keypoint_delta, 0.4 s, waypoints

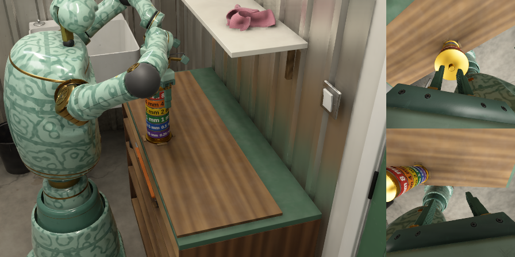R -107 791 1393, 1 100 0, 52 0 -85, 71. L -141 790 1576, 0 100 -1, -47 -1 -88, 30. Base. Camera 1076, 0 55 84, 100 0 0

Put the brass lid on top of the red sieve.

R500500500 L462486567486499474514500527 B500500500
